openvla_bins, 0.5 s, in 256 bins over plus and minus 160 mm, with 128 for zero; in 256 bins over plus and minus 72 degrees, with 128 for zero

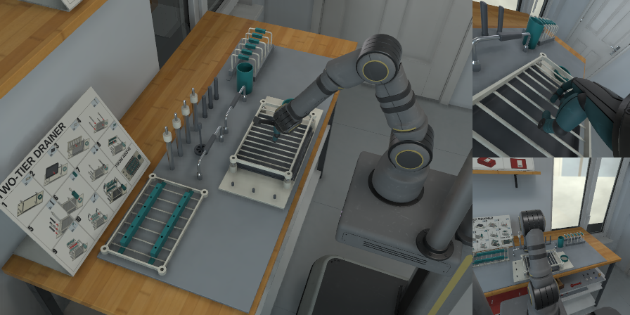R 125 -68 1525, -21 61 76, 36 -68 64, 12, tips 15 22 91, 15 55 92, 5 38 53. Base. Camera 1141, 0 -67 -74

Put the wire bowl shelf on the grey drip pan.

128 138 140 128 128 128 0 128 123 130 127 134 131 128 128 128 128 128 128
